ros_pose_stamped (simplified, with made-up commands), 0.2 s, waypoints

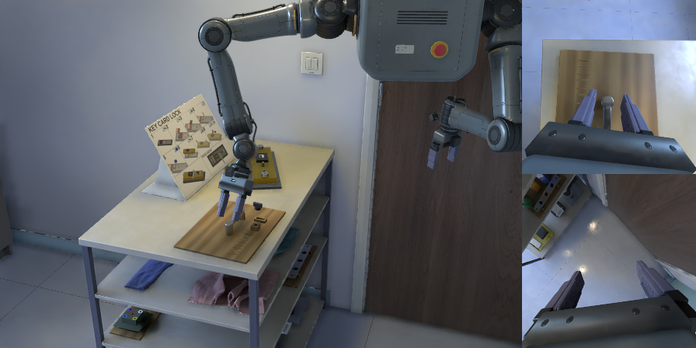R 235 -176 107, 9 7 -99, 63 -78 1, 94. L -147 539 77, -44 23 -87, 46 89 0, 45. Base. Camera -1853 307 1040, 90 7 -43, 7 -100 -1
right_pose: {position: {x: 0.2350, y: -0.1759, z: 0.1070}, orientation: {x: -0.941, y: -0.334, z: -0.055, w: 0.015}}
right_gripper: {position: 0.0940}
left_pose: {position: {x: -0.1465, y: 0.5391, z: 0.0771}, orientation: {x: -0.229, y: -0.940, z: -0.060, w: 0.247}}
left_gripper: {position: 0.0449}
base: {forward: 0.0000, left: 0.0000, turn_left: 0.000}

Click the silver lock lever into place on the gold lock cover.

right_pose: {position: {x: 0.2353, y: -0.1757, z: 0.1070}, orientation: {x: -0.941, y: -0.334, z: -0.055, w: 0.015}}
left_pose: {position: {x: -0.1474, y: 0.5400, z: 0.0711}, orientation: {x: -0.227, y: -0.940, z: -0.060, w: 0.248}}
base: {forward: 0.0000, left: -0.0001, turn_left: 0.000}
